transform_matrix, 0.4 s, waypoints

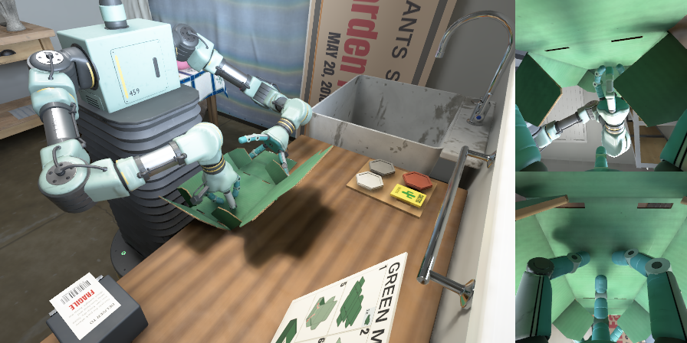R 483 -49 790, 0 28 -96, -89 44 12, 34, tips 0 -25 145, 22 12 145, -22 13 146. L 473 79 834, -9 -89 -46, 92 10 -38, 142, tips 0 110 127, 96 -56 128, -96 -55 128. Base. Camera 931 -494 1362, -49 63 -60, 79 61 0
right matrix: -0.458 -0.889 0.004 0.483 -0.854 0.441 0.276 -0.049 -0.247 0.123 -0.961 0.790; gripper: 0.034; thumb: 0.000 -0.025 0.145; index: 0.022 0.012 0.145; middle: -0.022 0.013 0.146
left matrix: -0.383 0.920 -0.088 0.473 0.454 0.104 -0.885 0.079 -0.805 -0.379 -0.457 0.834; gripper: 0.142; thumb: 0.000 0.110 0.127; index: 0.096 -0.056 0.128; middle: -0.096 -0.055 0.128
base: 0.000 0.000 0.000

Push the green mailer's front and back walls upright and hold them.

right matrix: -0.464 -0.886 -0.012 0.477 -0.853 0.444 0.274 -0.050 -0.237 0.137 -0.962 0.770; gripper: 0.064; thumb: 0.000 -0.038 0.149; index: 0.047 0.030 0.151; middle: -0.022 0.013 0.147
left matrix: -0.432 0.901 0.049 0.459 0.373 0.228 -0.899 0.063 -0.821 -0.370 -0.434 0.838; thumb: 0.000 0.106 0.129; index: 0.092 -0.053 0.132; middle: -0.092 -0.053 0.132
